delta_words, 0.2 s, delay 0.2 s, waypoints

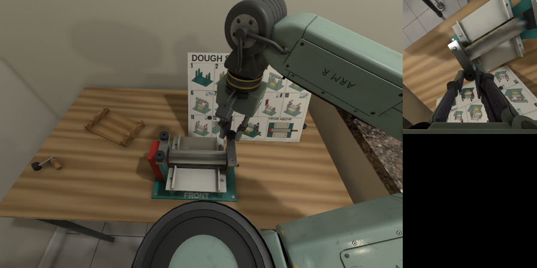R 79 345 278, 0 100 -1, -84 1 54, 23. Base. Head 2 52. Camera 1341, 0 79 62, 100 0 0

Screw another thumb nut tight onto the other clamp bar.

R right 1 down 10 near 1 cw 6 tipleft 1 close 8 B501500500 E498500
